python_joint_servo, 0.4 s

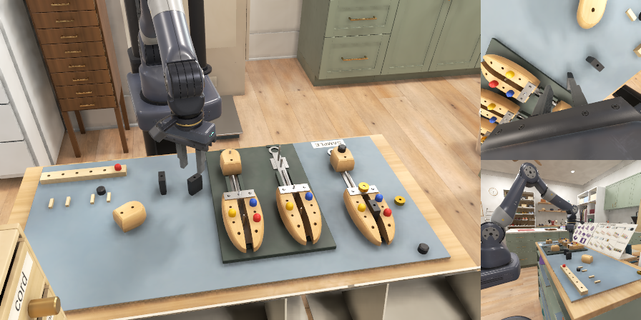R joints 2 38 77 0 65 41, 555 -18 133, 1 1 -100, -69 -73 -1, 35. Torso joints 541. Base. Camera 1285 -153 766, -72 25 -64, 32 95 1
arm.servo_j([0.040, 0.659, 1.335, 0.007, 1.141, 0.716])
arm.gripper.move(0.035)
torso.move(0.541)
base.move(0.000, 0.000, 0.000)

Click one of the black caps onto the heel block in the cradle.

arm.servo_j([0.273, 0.593, 1.478, 0.002, 1.064, 0.957])
arm.gripper.move(0.038)
